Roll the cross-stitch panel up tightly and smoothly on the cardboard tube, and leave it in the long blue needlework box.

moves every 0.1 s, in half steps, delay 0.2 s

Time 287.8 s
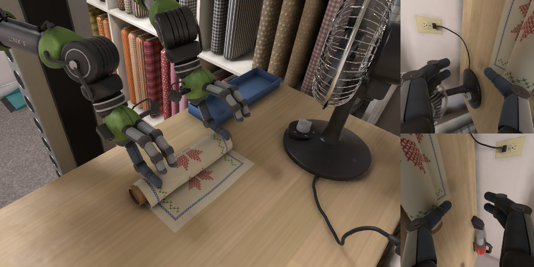C541 R489602337565539435528408472060t500461646i512539647m488539647e379547399 L523598370565539435472592528063t500541645i512461647m488461646e459547481

R525500474 L499510502
R511500488 L498516503
R504498495 L499520502
R502492497 L502516497
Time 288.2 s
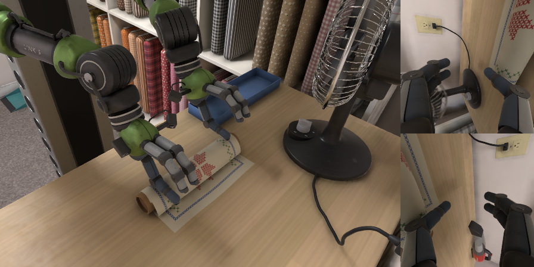C541 R497602329565540435528408472062t500460645i512539647m488539647e388547395 L523599370565539435472592528062t500540645i512461647m488461646e459547481

R502486497 L510510490
R501478498 L525504474
R498476503t500501500 L543502457
L560500440t500501501
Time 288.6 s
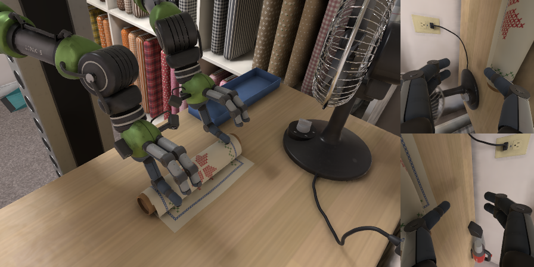C541 R498601328565540435528408472063t500459645i512539647m488539647e389547394 L523601370565539435472592528062t500540645i512461647m488461646e459547480

L568500433
L565500434
L559500442t500502500
R499502502 L543498457t500502500
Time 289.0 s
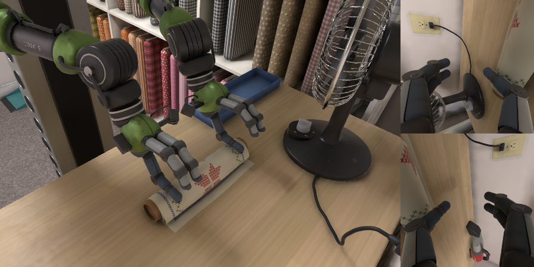C541 R498598328565539435528408472062t500459645i512539647m488539647e389547395 L530602363565539435472592528061t500539645i512461647m488461646e464547470

R498508503 L527498475t500502500
R498516503 L511498488t500502500
R499518502 L505496496
R502516497 L502492497
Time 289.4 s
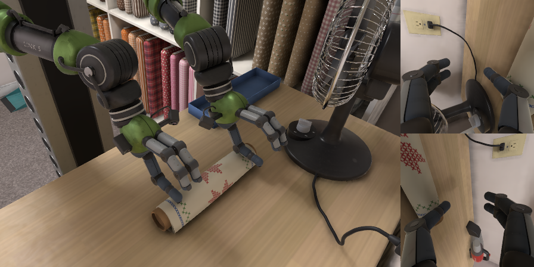C541 R498599328565539435528408472062t500459645i512539647m488539647e389547395 L539602354565539435472592528062t500540646i512461647m488461646e469546460

R510510490 L505486496
R525504474 L501478498t500500499
R543502457 L498476503t500499500
R560500440 L495482504t500499500
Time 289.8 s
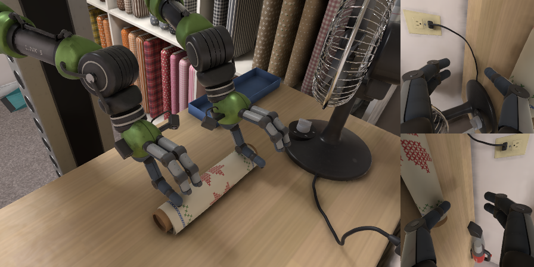C541 R498601327565539435528408472062t500460645i512539647m488539647e390547394 L540601353565539435472592528063t500541646i512461647m488461646e470545459

R566500432t500498501 L495490504
R565500434t500497501
R557500441
R541498459
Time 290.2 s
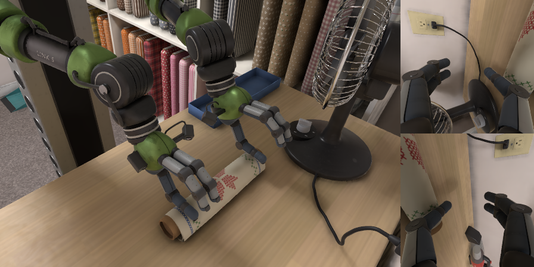C541 R506602319565539435528408472060t500462645i512539647m488539647e399546389 L540598353565539435472592528063t500540646i512461647m488461646e469546460

R525498474t500498500
R511496488
R504492495
R500484500
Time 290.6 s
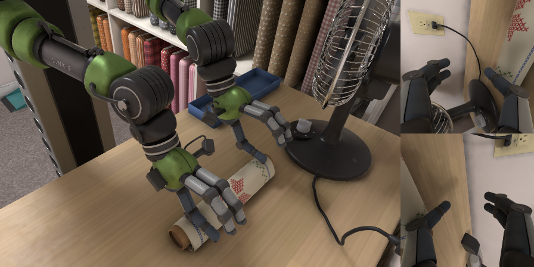C541 R514602311565540435528408472062t500460646i512539647m488539647e409543383 L540598353565539435472592528062t500540646i512461647m488461646e469546460

R499476502t500500499
R499478502t500501500
R499484502t500501500
R499492502
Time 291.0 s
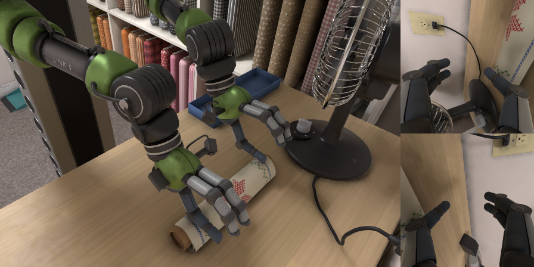C541 R515600311565539435528408472063t500459646i512539647m488539647e410542383 L540598353565539435472592528062t500540646i512461647m488461646e469546460

hold
L499498502
hold
hold
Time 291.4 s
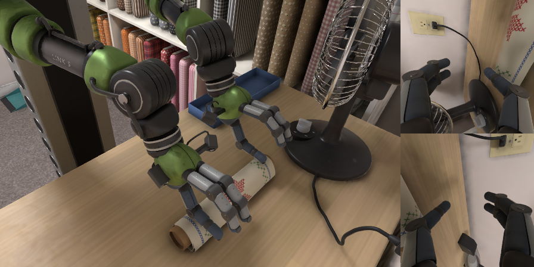C541 R515599311565539435528408472062t500459646i512539647m488539647e409543383 L540598353565539435472592528062t500540646i512461647m488461646e469546460

hold
hold
hold
hold
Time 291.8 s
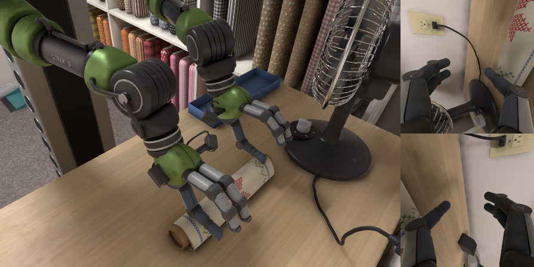C541 R515598311565539435528408472062t500460646i512539647m488539647e409543383 L540598353565539435472592528062t500540646i512461647m488461646e469546460

R496496502 L498496503t500501500i500499500m500499500
R486480512 L490482510t500502500i500498500m500498500
R469464521 L480470513502500501500
R439462534503500502500 L468470506508500509500
